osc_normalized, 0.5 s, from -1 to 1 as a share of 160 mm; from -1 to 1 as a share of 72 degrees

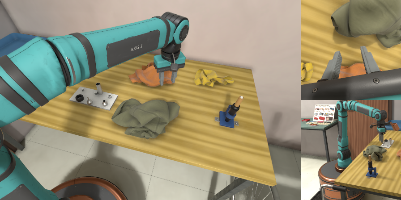R 562 -377 185, -1 -1 -100, -39 92 0, 41. Base. Camera 39 -353 653, 66 6 -75, 10 -100 1

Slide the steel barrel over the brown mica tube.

[0.128, 0.731, -0.099, 0.000, 0.000, 0.000, 0.25, 0.000, 0.000, 0.000]
